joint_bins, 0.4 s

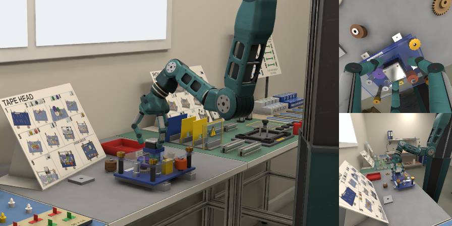R joints 46 6 105 28 -82 137, 379 -237 967, 0 0 -100, -100 0 0, 65, tips 0 -41 153, 35 20 152, -36 21 153. Torso joints 835. Base. Camera 201 1552 1401, 7 -98 -19, -100 -8 3

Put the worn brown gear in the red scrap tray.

131 138 150 128 99 141 65 128 140 128 118 122 128 138 122 128 128 128 128 128
